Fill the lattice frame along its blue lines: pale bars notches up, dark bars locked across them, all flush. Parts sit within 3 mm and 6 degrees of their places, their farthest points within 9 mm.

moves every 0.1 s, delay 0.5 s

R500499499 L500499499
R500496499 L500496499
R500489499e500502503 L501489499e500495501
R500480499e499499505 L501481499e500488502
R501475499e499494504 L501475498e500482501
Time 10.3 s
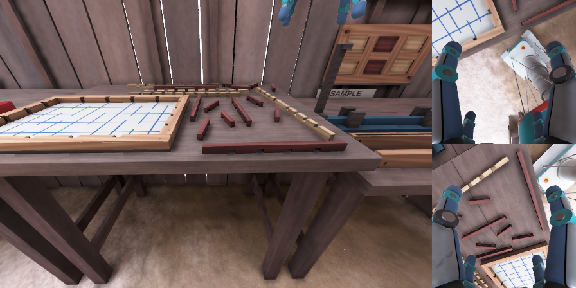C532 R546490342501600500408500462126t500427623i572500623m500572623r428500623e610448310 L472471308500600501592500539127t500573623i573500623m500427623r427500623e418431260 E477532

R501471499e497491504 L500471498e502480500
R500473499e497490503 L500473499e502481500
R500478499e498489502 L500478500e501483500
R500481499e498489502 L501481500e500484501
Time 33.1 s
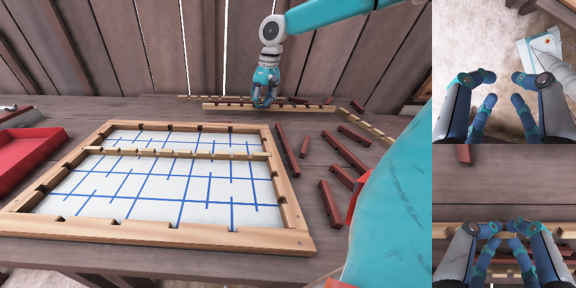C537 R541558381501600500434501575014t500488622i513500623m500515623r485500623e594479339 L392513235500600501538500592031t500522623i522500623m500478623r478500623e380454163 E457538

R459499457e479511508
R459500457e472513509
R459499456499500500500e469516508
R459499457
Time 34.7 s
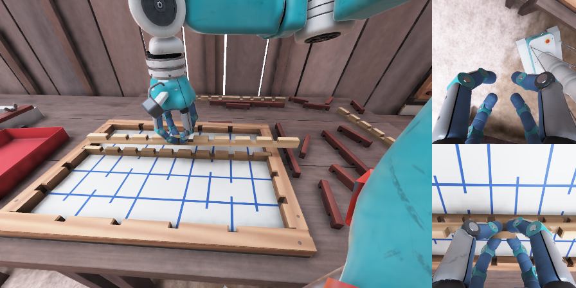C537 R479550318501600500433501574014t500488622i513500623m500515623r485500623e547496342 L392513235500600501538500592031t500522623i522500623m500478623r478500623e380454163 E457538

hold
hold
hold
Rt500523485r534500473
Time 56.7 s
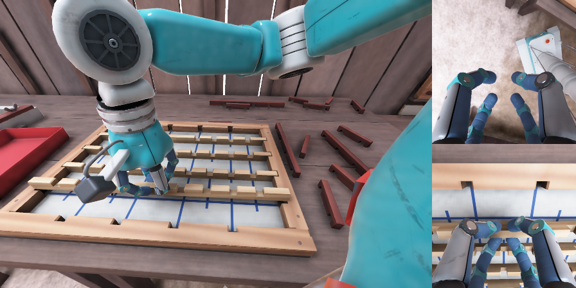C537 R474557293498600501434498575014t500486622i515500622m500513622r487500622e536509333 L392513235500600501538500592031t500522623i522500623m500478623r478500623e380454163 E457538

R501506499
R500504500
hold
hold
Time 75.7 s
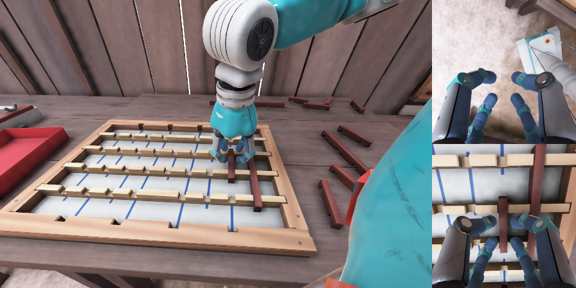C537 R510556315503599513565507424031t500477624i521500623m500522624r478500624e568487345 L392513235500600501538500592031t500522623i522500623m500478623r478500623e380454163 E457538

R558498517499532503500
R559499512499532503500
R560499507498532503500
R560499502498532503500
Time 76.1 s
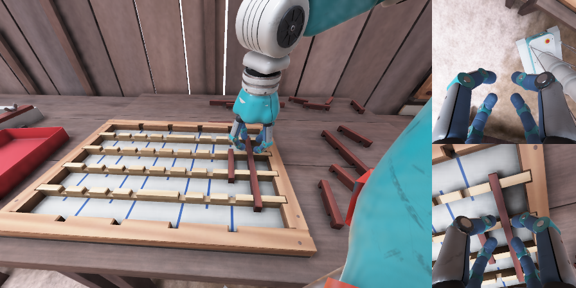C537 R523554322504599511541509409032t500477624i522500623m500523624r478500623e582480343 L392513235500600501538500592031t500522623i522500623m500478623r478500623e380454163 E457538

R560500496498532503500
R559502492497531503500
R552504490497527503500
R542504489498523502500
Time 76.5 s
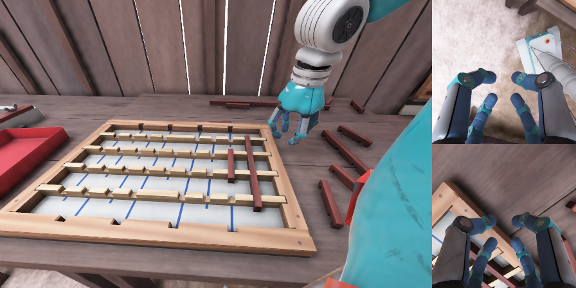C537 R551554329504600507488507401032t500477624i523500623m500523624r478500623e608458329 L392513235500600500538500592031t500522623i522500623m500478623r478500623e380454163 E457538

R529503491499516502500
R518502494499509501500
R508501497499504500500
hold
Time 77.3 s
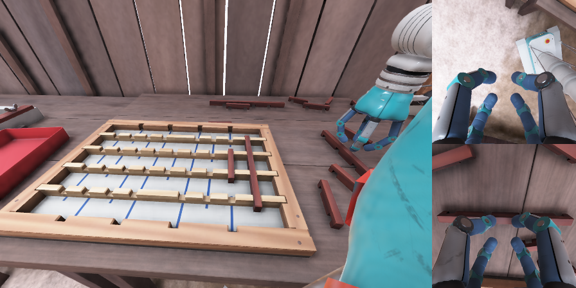C537 R584557324500600500433500426032t500477624i523500623m500523624r478500623e614437314 L392513235500600501538500592031t500522623i522500623m500478623r478500623e380454163 E457538

hold
R500499500
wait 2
R500501499500501500500
R501503499
R501507499500501500500
R501511499
R501513499
R501511499t500506500i495500500m500495500r503500501
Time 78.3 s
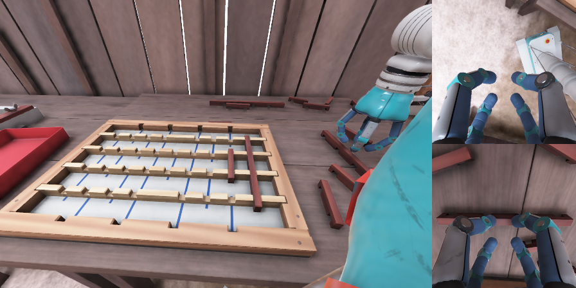C537 R584557324500600500433500426032t500477624i523500623m500523624r478500623e614438314 L392513235500600501538500592031t500522623i522500623m500478623r478500623e380454163 E457538

R500507500m500494500r504500501
R500503500t500506499i495500500m500494499r505500500
R500501500t500506499i494500499m500493499r506500499
Rt500506500i494500500m500494500r506500500
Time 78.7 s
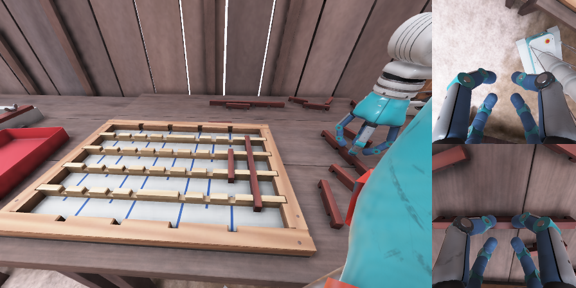C537 R584560324500600500432500427032t500477624i523500623m500523624r478500623e614441316 L392513235500600501538500592031t500522623i522500623m500478623r478500623e380454163 E457538

Rt500501500m500499500r505500500
Rt500505497i492500496m500491496r508500496
R501499500t500515490i478500486m500477485r522500486
R501495500t500524484i468500475m500467475r532500475
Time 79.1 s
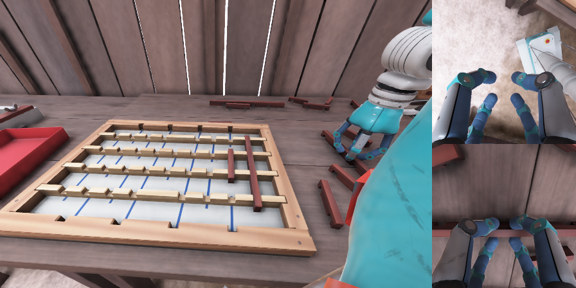C537 R584564323500600500431500427022t500483624i519500623m500518624r481500624e614444318 L392513235500600501538500592031t500522623i522500623m500478623r478500623e380454163 E457538

R500488500t500524483i467500474m500466473r533500474
R499481499t500523484
R498476499
R493476502
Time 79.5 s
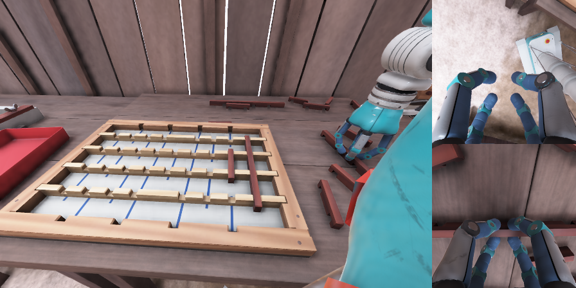C537 R584564323500600500431500427018t500485624i516500624m500516624r484500624e615444318 L392513235500600501538500592031t500522623i522500623m500478623r478500623e380454163 E457538

R484479504e501491492
R469484506e502505501
R456489508500501500500
R447494509
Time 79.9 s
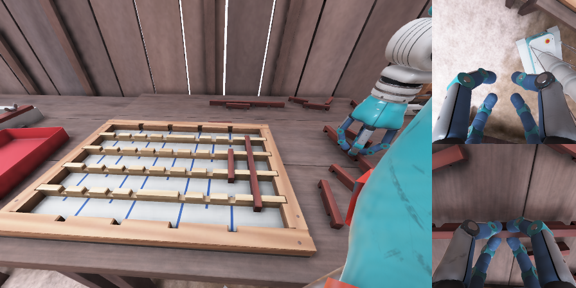C537 R584560323500600500431500427014t500487622i514500622m500514622r485500622e614440315 L392513235500600501538500592031t500522623i522500623m500478623r478500623e380454163 E457538

R443498509500501501500
R441499509500501501500
R440499507
R440499506500501500500
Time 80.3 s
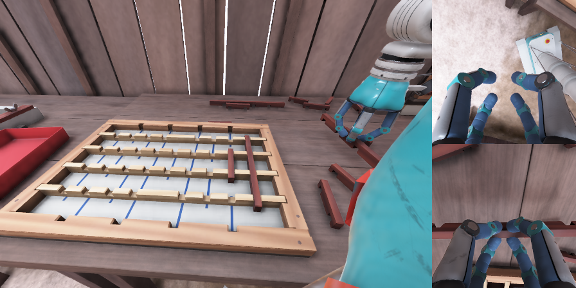C537 R577551325500600500431500427013t500487622i514500622m500514622r486500622e614436313 L392513235500600501538500592031t500522623i522500623m500478623r478500623e380454163 E457538

R440499504e461541533
R440499503501501500500
R440499502501501500500
R440499501
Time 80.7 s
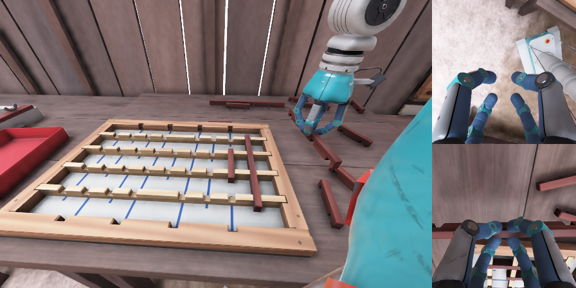C537 R553550329500600500430500428013t500487622i514500622m500514622r486500622e611452325 L392512235500600501538500592031t500522623i522500623m500478623r478500623e380454163 E457538

R440499499500501501500
R440499498500501501500
R441499497500501500500
R440499495500501500500
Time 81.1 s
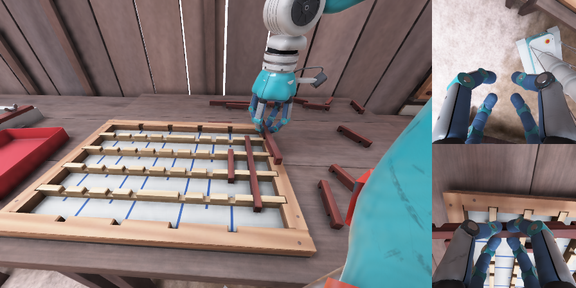C537 R524550331500600500429500429013t500487622i514500622m500514622r486500622e589474341 L392513235500600501538500592031t500522623i522500623m500478623r478500623e380454163 E457538

R440499494500501501500
R441498492501501501500t500522485
R441498491
R441499490500501501500
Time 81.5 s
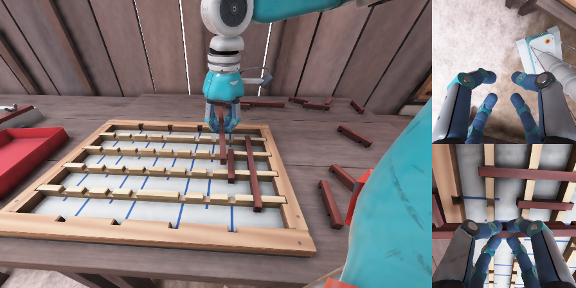C537 R498550331500600500428500430013t500487622i514500622m500514622r486500622e565484346 L392513235500600501538500592031t500522623i522500623m500478623r478500623e380454163 E457538

R441500489
R442501488500501500500
R443503488501501500500
R450504488501501501500
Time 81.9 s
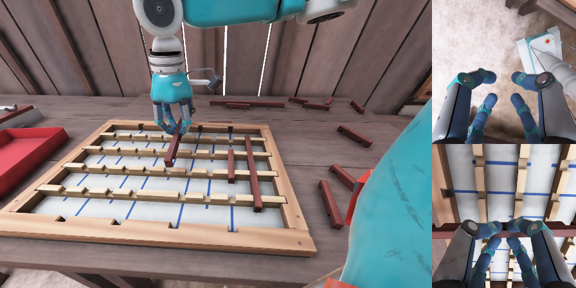C537 R475550329500600500427500431013t500487622i514500622m500514622r486500622e546488344 L392513235500600501538500592031t500522623i522500623m500478623r478500623e380454163 E457538

R458504489
R472503493500501501500
R483502495
R493501498
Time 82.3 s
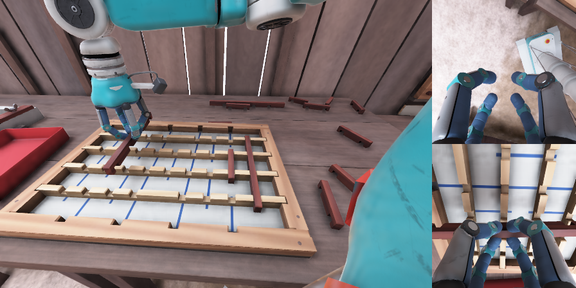C537 R447551323501600499427500432013t500487622i514500622m500514622r486500622e515490332 L392513235500600501538500592031t500522623i522500623m500478623r478500623e380454163 E457538

hold
hold
hold
hold
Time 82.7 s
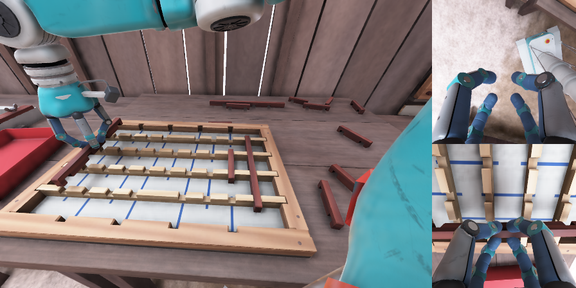C537 R432553319500600500426500433013t500487622i514500622m500514622r486500622e504490322 L392513235500600501538500592031t500522623i522500623m500478623r478500623e380454163 E457538

hold
hold
R502498499t500521486i468501474m500467473r532501475
hold
hold
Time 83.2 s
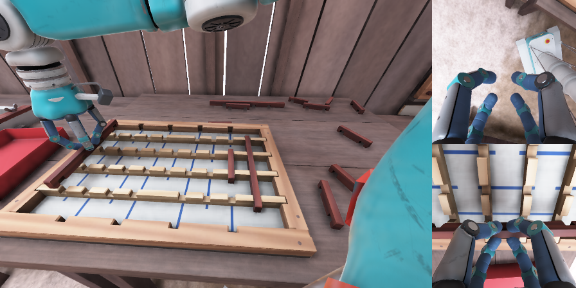C537 R430554319500600500426500433013t500487622i514500622m500514622r486500622e502490320 L392513235500600501538500592031t500522623i522500623m500478623r478500623e380454163 E457538

hold
R500500498499501500500
R501502496
R501505496499501501500
R501508498
R501510500
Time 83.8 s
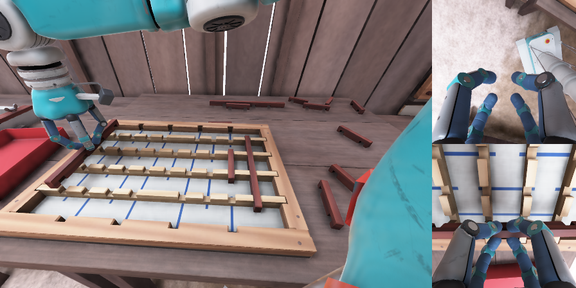C537 R430554319500600500426500433014t500487622i514500622m500514622r486500622e502490321 L392513235500600501538500592031t500522623i522500623m500478623r478500623e380454163 E457538

R501511500i468501474r532501475
R500510500i468501474r532501475
R500509499i468501474r532501475
R501510499i468501474r532501475
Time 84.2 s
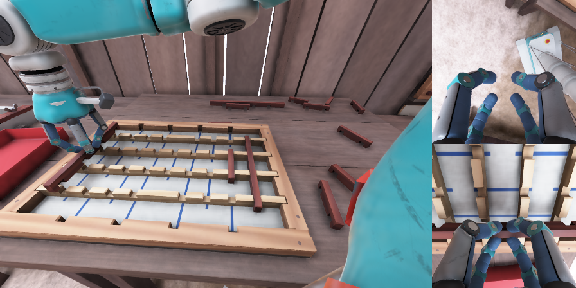C537 R430556318499600498425498434014t500487622i514500622m500514622r486500622e502491320 L392513235500600501538500592031t500522623i522500623m500478623r478500623e380454163 E457538

R501510500i468501473r532501475e498501498
R501506500i468501473r532501475e497500499
R501505500i468501473r532501475
Ri468501474r532501475
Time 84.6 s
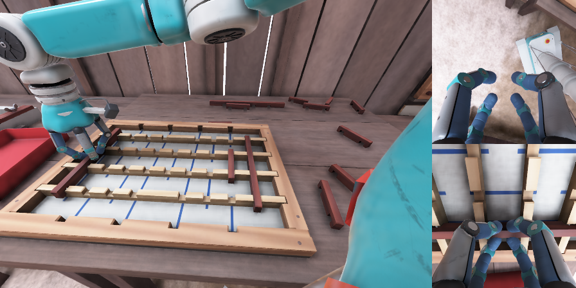C537 R430561318499600498425498434014t500487622i514500622m500514622r486500622e502493319 L392513235500600501538500592031t500522623i522500623m500478623r478500623e380454163 E457538

Ri468501474r532501475
Ri468501474r532501475
Rt500516490i474501482m500473481r525501483
R501502500t500506497i490500495m500490495r510500495
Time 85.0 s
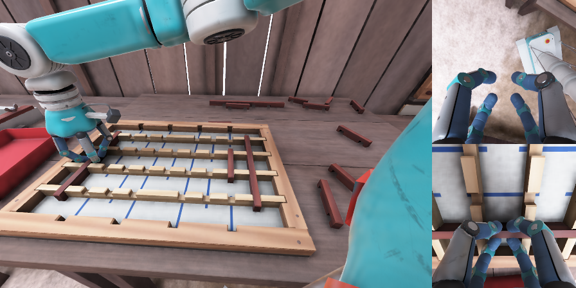C537 R430563318499600499425498434014t500487622i514500622m500514622r486500622e501493319 L392513235500600501538500592031t500522623i522500623m500478623r478500623e380454163 E457538

R501500500t500499500i501500500m500501500r499500500
Rt500498500i502500500m500502500r498500500
R501500500t500497500i503500500m500503500r497500500
Rt500497500i503500500m500503500r497500500
hold
Ri502500500m500502500r498500500
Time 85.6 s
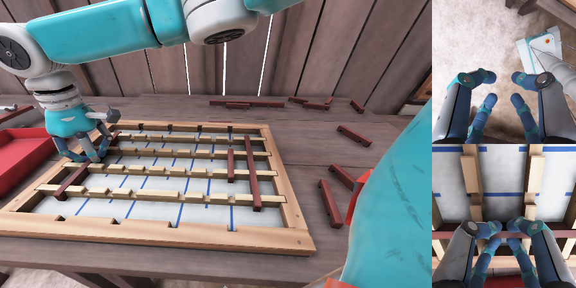C537 R430562318499600498425498434015t500486622i514500622m500515622r485500622e502493319 L392513235500600501538500592031t500522623i522500623m500478623r478500623e380454163 E457538

Ri502500500m500501500
R501497499r498500500
R501494499
R500489500
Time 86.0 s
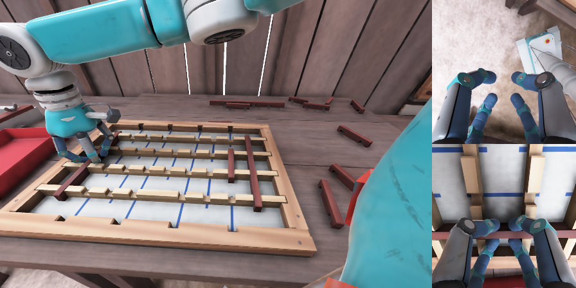C537 R430563318499600498425498434023t500482622i518500622m500518622r482500622e502493318 L392513235500600501538500592031t500522623i522500623m500478623r478500623e380454163 E457538

R500482499r501500500
R504481501500501500500t500497500i502500500m500503500r499500500
R511484506500504500500t500496501i503500501r498500501
R521490514500508500500
R533493523500512499500r498500501
R542495529499516499500t500499500
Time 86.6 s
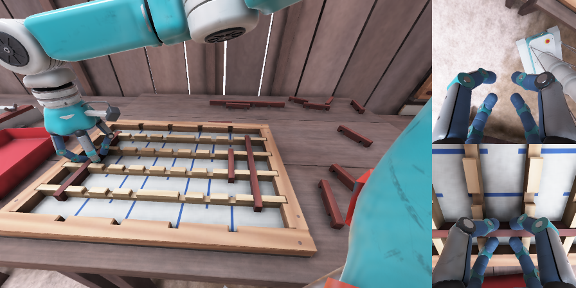C537 R430561318499600498425498434024t500482622i519500622m500519623r480500622e502493319 L392513235500600501538500592031t500522623i522500623m500478623r478500623e380454163 E457538

R547497533499518500500t500499500
R550499534500519500500
R551499535500519500500e550498523
R551499535500519499500m500501501e549495519
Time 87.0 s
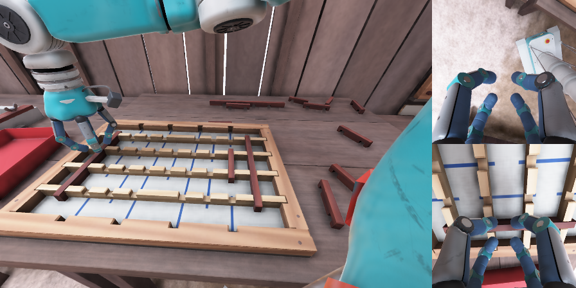C537 R434555321499600499421498439029t500479623i521500623m500521623r479500623e507490325 L392513235500600501538500592031t500522623i522500623m500478623r478500623e380454163 E457538

R550498535500519499500e547494515
R550498534500519500500
R550498535500519500500
R550499535500519500500
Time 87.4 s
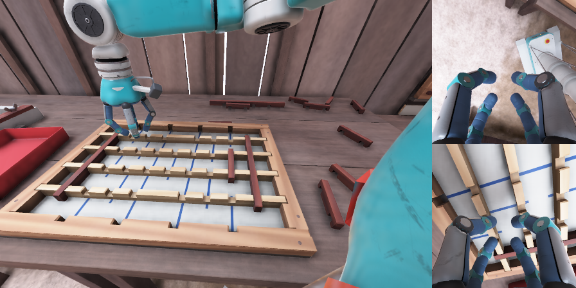C537 R453554335499600498408498461031t500478623i522500623m500522623r478500623e526491338 L392513235500600501538500592031t500522623i522500623m500478623r478500623e380454163 E457538

R549499535500518500500
R550498534500518499500
R550498535500519499500
R550498535500519500500
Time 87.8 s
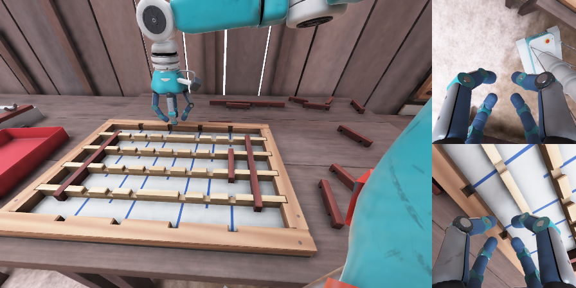C537 R475554350499600499401499488032t500478623i522500623m500523623r478500623e547489344 L392513235500600500538500592031t500522623i522500623m500478623r478500623e380454163 E457538

R550499535500519500500
R550499535500519500500e525490496
R550499535501519500500e522489496
R550499535501519499500
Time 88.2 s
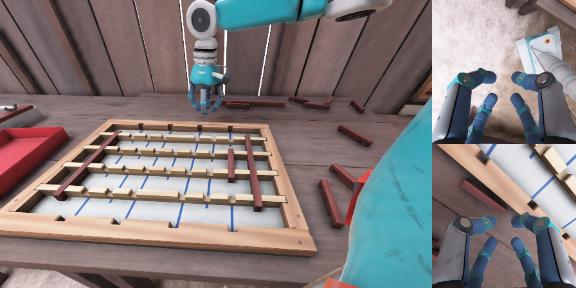C537 R496554365499600499401499516032t500478623i522500623m500523624r478500623e565486346 L392512235500600501538500592031t500522623i522500623m500478623r478500623e380454163 E457538

R550502535500519499500
R546503533500517500500
R540504528501515500500
R530503521501512500500
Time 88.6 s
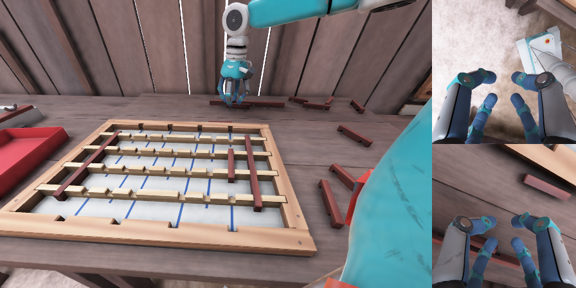C537 R517554381499600499410500543032t500478623i522500623m500523624r478500623e578483344 L392513235500600501538500592031t500522623i522500623m500478623r478500623e380454163 E457538

R520503514501508500500
R511501507500504500500
hold
hold
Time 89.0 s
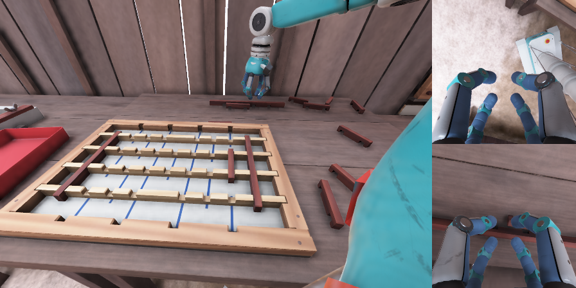C537 R540555397500600499427500568032t500478623i522500623m500523624r478500623e584482342 L392513235500600501538500592031t500522623i522500623m500478623r478500623e380454163 E457538

hold
R500499500
hold
hold
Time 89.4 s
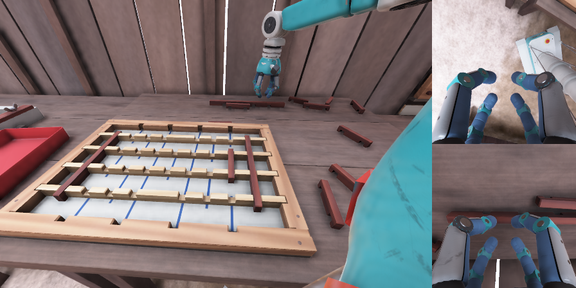C537 R547557402500600500434500575032t500478623i522500623m500523624r478500623e584483342 L392513235500600501538500592031t500522623i522500623m500478623r478500623e380454163 E457538

hold
R500500497
R499503496500501500500
R499507497
R499511498
R500512499
R501511499t500504500i496500500m500495500r504500500
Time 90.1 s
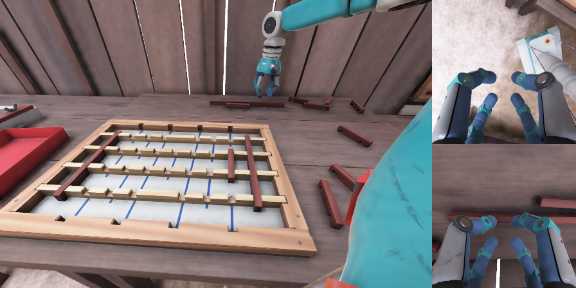C537 R547557403500600500434500575032t500478623i522500623m500523624r478500623e583483342 L392513235500600501538500592031t500522623i522500623m500478623r478500623e380454163 E457538

R501508499t500505500i495500500m500494500r505500500
R501504499t500505500m500494500r505500500
Rt500505500i495500500m500494499r505500500
Rt500505500i495500500m500494499r505500500
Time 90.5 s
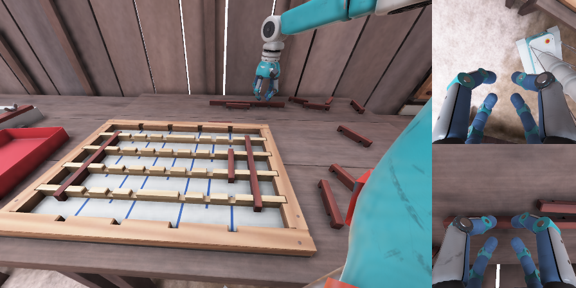C537 R547560402500600500435500576032t500478623i522500623m500523624r478500623e583485342 L392513235500600501538500592031t500522623i522500623m500478623r478500623e380454163 E457538

Rt500500499i495500500m500498500r506500500
Rt500505498i493500497m500492497r508500497
R500498500t500515492i479500488m500478487r521500487
R500494500t500524485i469500476m500467475r532500475
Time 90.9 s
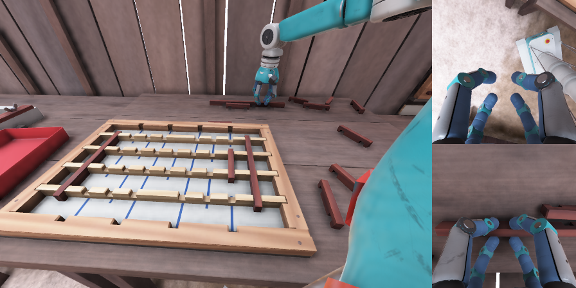C537 R547564401500600500435500576022t500483623i518500623m500518624r482500623e582487342 L392513235500600501538500592031t500522623i522500623m500478623r478500623e380454163 E457538

R500488499t500525483i466500473m500466472r534500472
R501478499501500501500m500467474r533500474
R500470499501500502500i467500474
R495471494500497502500t500523485
R487476487499492501500
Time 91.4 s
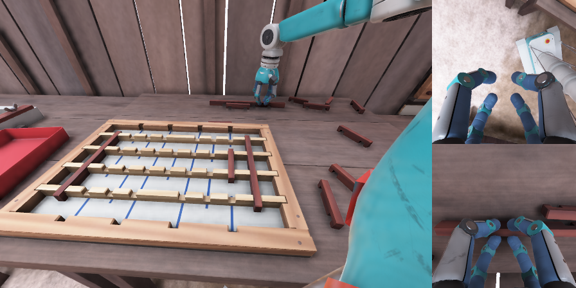C537 R547564401500600500435500576016t500486623i514500623m500514623r486500623e582487342 L392513235500600501538500592031t500522623i522500623m500478623r478500623e380454163 E457538

R474483478499486501500e503488500
R465488469500481500500
R458494463500477500500
R455498459500474500500
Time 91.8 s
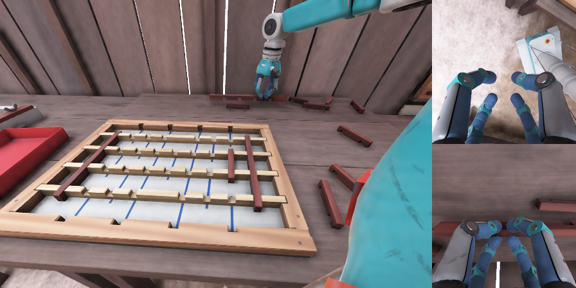C537 R547556401499600501435499576014t500487622i514500623m500514623r486500623e585482342 L392513235500600501538500592031t500522623i522500623m500478623r478500623e380454163 E457538

R452499459500473500500
R453499459500473500500
R453499459499474500500
R453499459499474500500e471507507
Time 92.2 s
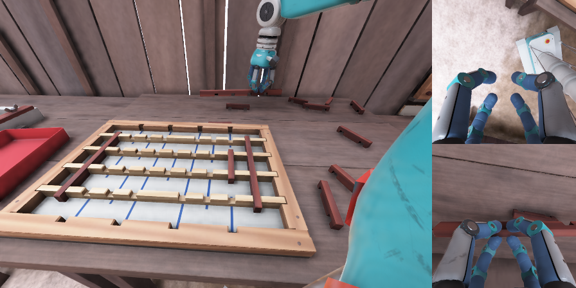C537 R537549393498600500422498562014t500487622i514500623m500514623r486500623e587478342 L392513235500600501538500592031t500522623i522500623m500478623r478500623e380454163 E457538

R454499459500474500500
R453498458500473501500
R453499459500473501500
R453500459500474500500
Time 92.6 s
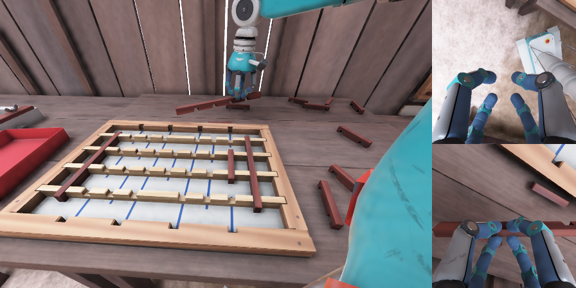C537 R517549376498600499404498527014t500487622i514500623m500514623r486500623e582480343 L392513235500600500538500592031t500522623i522500623m500478623r478500623e380454163 E457538

R453502459500474500500
R454504460500474500500
R460505465500475501500
R467505470500477502500
